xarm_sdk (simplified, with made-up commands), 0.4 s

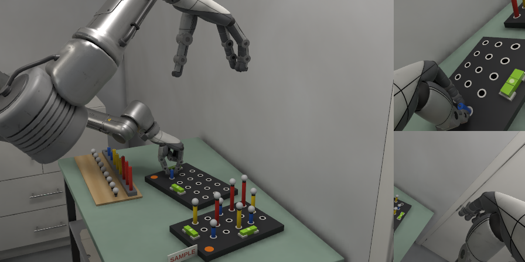R 538 -427 564, 0 0 -100, 100 0 0, 104, tips 9 -10 133, 25 112 135, 7 113 135, -11 113 131. L 701 205 49, 0 0 -100, -99 12 0, 2, tips 16 -37 134, 17 -62 136, 7 -49 68, -11 -47 60. Base. Camera 148 -1282 792, 37 86 -36, 92 -40 0
right.set_servo_cartesian([538.4, -427.1, 563.8, -179.9, -0.1, 90.0])
right.set_gripper_position(850)
right.move_thumb(8.8, -10.0, 133.1)
right.move_index(24.9, 112.2, 134.9)
right.move_middle(6.5, 112.7, 135.3)
right.move_ring(-11.4, 113.1, 131.3)
left.set_servo_cartesian([701.1, 204.9, 48.5, -179.8, 0.2, -97.0])
left.set_gripper_position(18)
left.move_thumb(16.3, -37.0, 134.2)
left.move_index(17.1, -62.3, 136.0)
left.move_middle(7.2, -48.5, 67.6)
left.move_ring(-10.7, -46.8, 60.3)
base.move(0.0, 0.0, 0.0)

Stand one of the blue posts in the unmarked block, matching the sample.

right.set_servo_cartesian([538.4, -427.0, 563.9, -179.9, 0.0, 90.0])
left.set_servo_cartesian([700.2, 206.8, 61.8, -179.8, 0.2, -97.0])
left.set_gripper_position(55)
left.move_thumb(15.7, -32.7, 134.3)
left.move_index(16.6, -67.3, 136.1)
left.move_middle(7.2, -48.5, 68.5)
left.move_ring(-10.7, -46.3, 61.3)
